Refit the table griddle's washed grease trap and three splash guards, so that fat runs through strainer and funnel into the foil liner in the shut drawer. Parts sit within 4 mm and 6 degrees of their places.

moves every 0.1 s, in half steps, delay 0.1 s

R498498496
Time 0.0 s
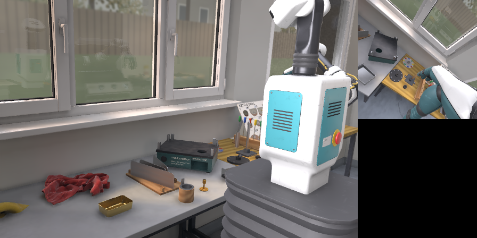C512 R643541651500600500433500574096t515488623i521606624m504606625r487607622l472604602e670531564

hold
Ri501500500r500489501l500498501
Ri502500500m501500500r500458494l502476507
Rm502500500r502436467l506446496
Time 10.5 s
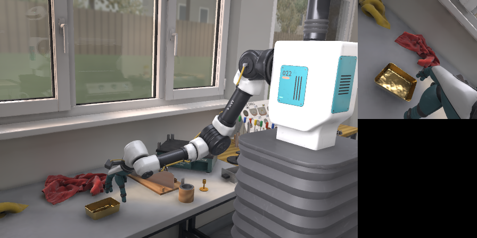C512 R445637536500600500431500572087t515496625i524598626m506598626r490540566l478539560e539581545

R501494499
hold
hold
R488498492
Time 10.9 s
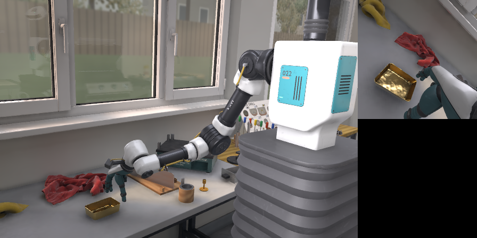C512 R445637536500600500431500572087t515496625i524598626m506598626r490540566l478539560e539581545

R473498485
R458498477
R451498473
R457498476
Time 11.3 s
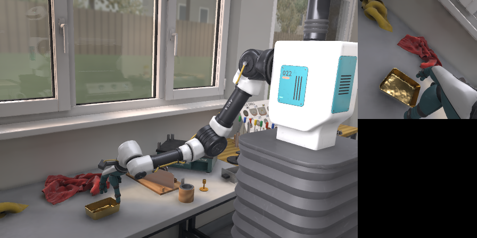C512 R437637532500600500431500572087t515496625i524598626m506598626r490540566l478539560e533581537

R471498484
R487498490
hold
hold
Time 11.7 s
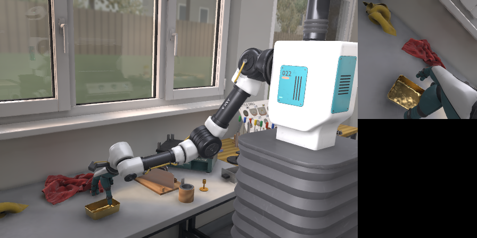C512 R433638530500600500431500572087t515496625i524598626m506598626r490540566l478539560e529580533

hold
hold
R501512501
R500528503
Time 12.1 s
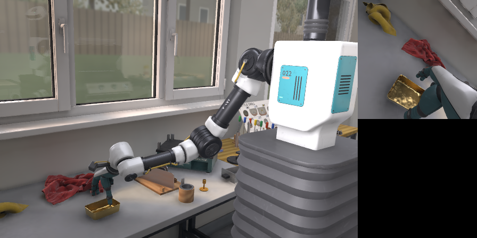C512 R433638530500600500431500572087t515496625i524598626m506598626r490540566l478539560e529580533

R501534501
R501528499
R501516499500500500500
hold
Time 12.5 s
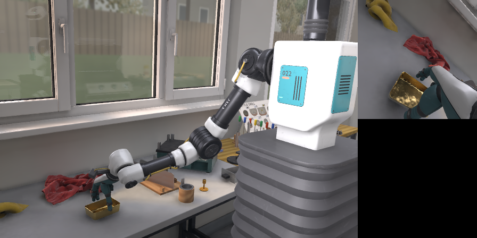C512 R433645531500600500431500572087t515496625i524598626m506598626r490540566l478539560e529580531

hold
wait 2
Rt500504500i500497500m500495500
hold
Ri500497500
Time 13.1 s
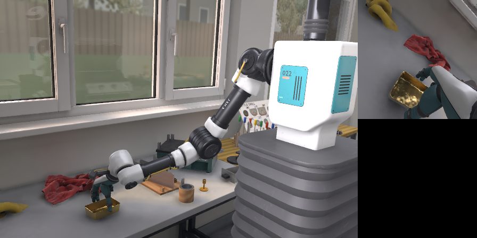C512 R433645531500600500431500572083t515497625i524596626m506596626r490540566l478539560e528580530

Rt500503500i500497500m500495500
Rt500503500m500495500
Rt500503500i500497500
Rt500503500i500497500m500495500
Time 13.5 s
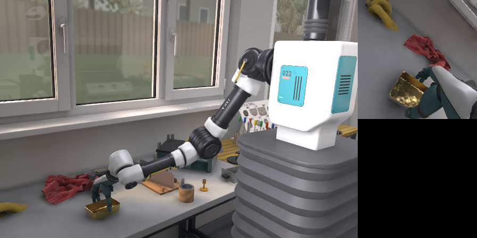C512 R433645531500600500431500572075t515501625i523593626m506590626r490540566l478539560e528580530

Rt500498500m501500500
Ri500497500
hold
Rt500499500i500497500
Rt500499500i500497500
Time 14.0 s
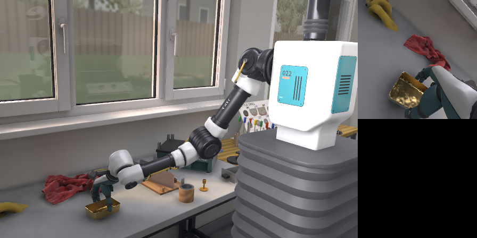C512 R433645531500600500431500572075t515499625i523589626m507590626r490540566l478539560e528580530

hold
Rt500499500i500497500
Rt500499500i500497500
hold
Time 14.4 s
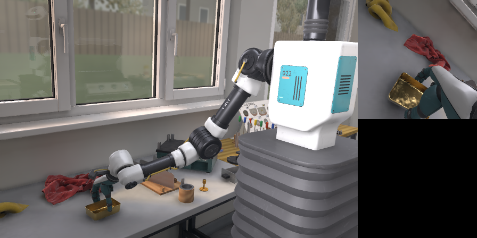C512 R433645531500600500431500572075t515498625i523586626m507590626r490540566l478539560e528580530

Rt500502501i500501500m499499500
Rr500500498l501500499
Rm500498500l501500498
Rt500502500r500500497
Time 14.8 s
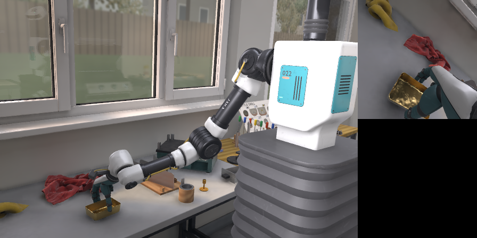C512 R433645531500600500431500572075t515498625i524587626m506589626r490540565l479539559e528580530

Rr500501498l500501498
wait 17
Rt500502500i500499500r500500499
Rt500503500l500500499
Rr500500498
hold
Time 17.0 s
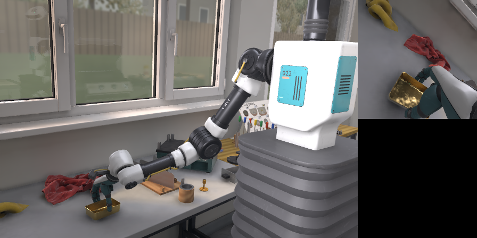C512 R433645531500600500431500572073t515500625i524587626m507588626r490541562l478540556e528580530

Ri500498499m500498499l501500499
hold
R501494499t500503500i500497500
R501480499m500498500
R504462498t500504500
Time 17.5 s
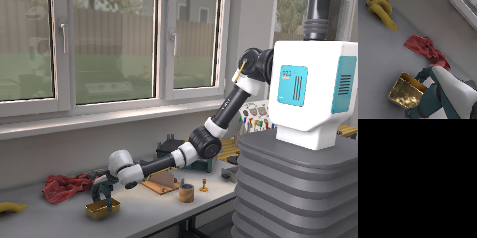C512 R433645531500600500431500572072t515500625i524587625m507587625r490541561l479540555e528580530

R513452501
R524448504
R551444510500498500500
R578442513
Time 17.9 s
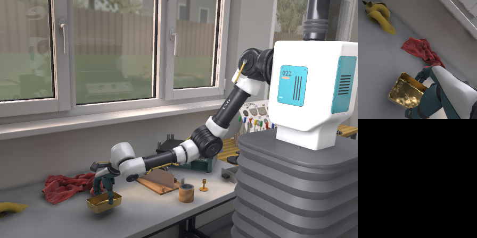C512 R436635531500600500431500572071t515500624i524586625m507587625r490541561l479540555e533581539

R598448516501496499500
R605452517
R607456518499498499500
R607458518499498499500
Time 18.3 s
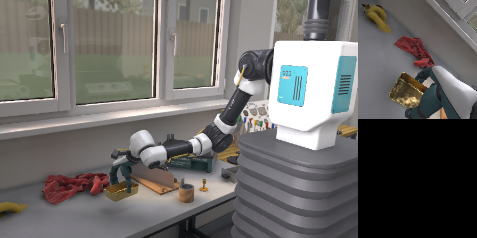C512 R453626534500600501429499571071t515500624i524586625m507587625r490541561l479540555e544579553

R604462518500496497500
R595466516
R574472512500498500500
R552480506
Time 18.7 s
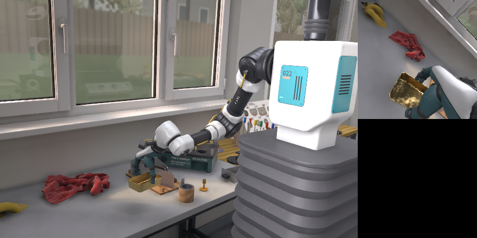C512 R476618539500600500428500569071t515500624i524586625m507587625r490541561l479540555e557566576

R527490501
hold
hold
hold
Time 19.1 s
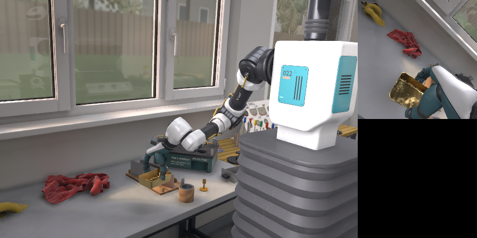C512 R481616540500600500427500569071t515500624i524586625m507587625r490541561l479540555e558564578

hold
hold
hold
R498500496
hold
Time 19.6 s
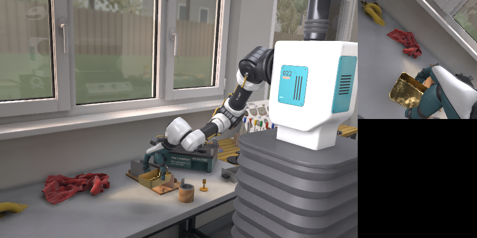C512 R481616540500600500427500569071t515500624i524586625m507587625r490541561l479540555e558563579

hold
R500498497
hold
B498500500
B493498497
B485496493
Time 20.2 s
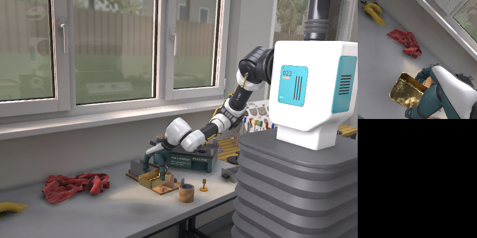C512 R481616540500600500427500569071t515500624i524586625m507587625r490541561l479540555e558564578

B476494488
B467493485
B460491481
B454490479
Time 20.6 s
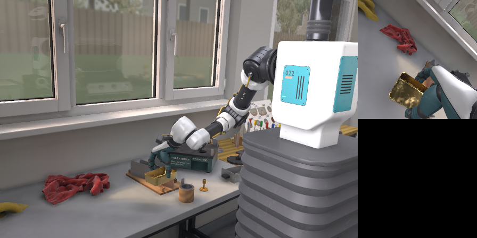C512 R488617550500600500430500571071t515500624i524586625m507587625r490541561l479540555e567563587

B449488476
B444488474
B442487473
B441487472
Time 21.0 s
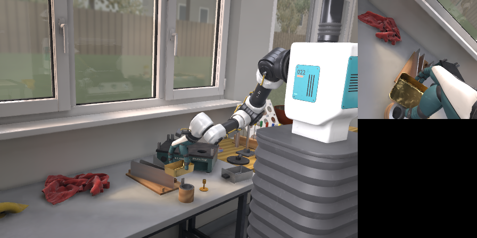C512 R508616572500600500435500576071t515500624i524586625m507587625r490541561l479540555e589564604

B440487472
B441488472
B443488473
B447488475
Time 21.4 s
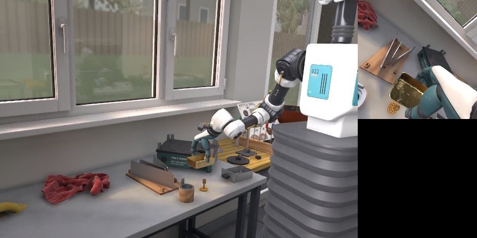C512 R534616598500600500441500581071t515500624i524586625m507587625r490541561l479540555e616564622

B451489477
B457490480
B462492482
B470493486
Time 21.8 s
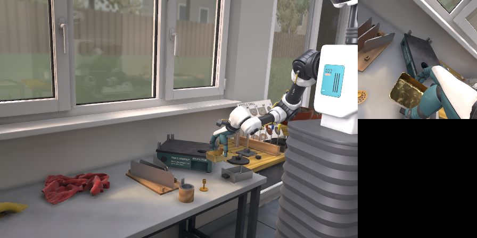C512 R559616619500600500447500585071t515500624i524586625m507587625r490541561l479540555e645564637

B478495489
B487497494
hold
hold
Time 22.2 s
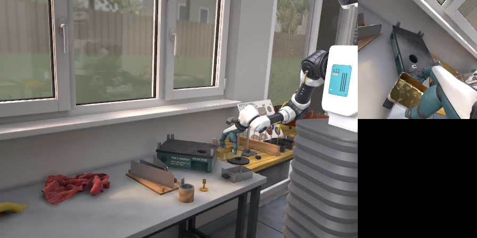C512 R568616626500600500449500586071t515500624i524586625m507587625r490541561l479540555e652565641

Rt501504501i500497500
hold
hold
hold
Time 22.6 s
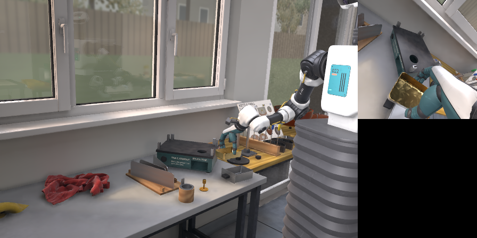C512 R567616625500600500449500586071t515500625i524586625m507587625r490541561l479540555e652564641

hold
hold
hold
R513512498
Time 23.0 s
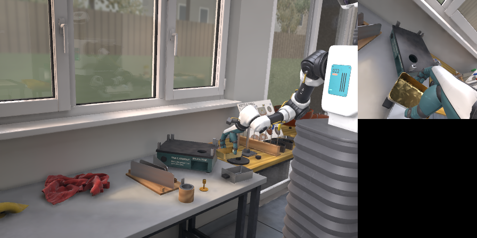C512 R568616626500600500449500586071t515500625i524586625m507587625r490541561l479540555e652564642

R531526505500498500500
R550542509500496500500
R557548510500496500500
R551544507
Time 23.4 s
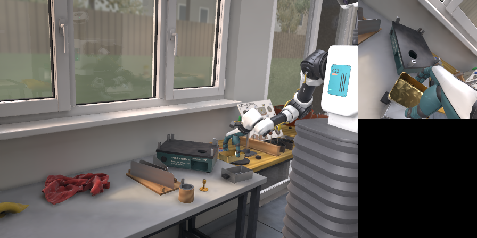C512 R573621627500600500448500585071t515500625i524586625m507587625r490541561l479540555e658562642

R535530503500498500500
R517514500
R504504498
hold
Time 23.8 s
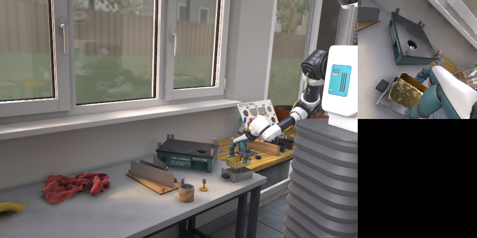C512 R582628628500600500447500585071t515500625i524586625m507587625r490541561l479540555e666561640

hold
R499512499
R500528500501498499500
R501536499
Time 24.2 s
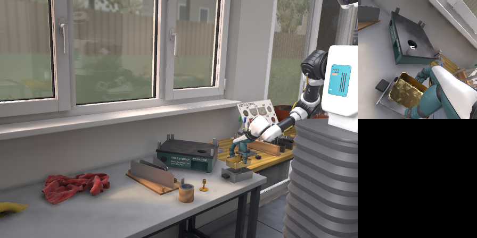C512 R581630629500600500447500585071t515500625i524586625m507587625r490541561l479540555e667562640

R500534497
R497534497
R499532499t499504500
R500518497
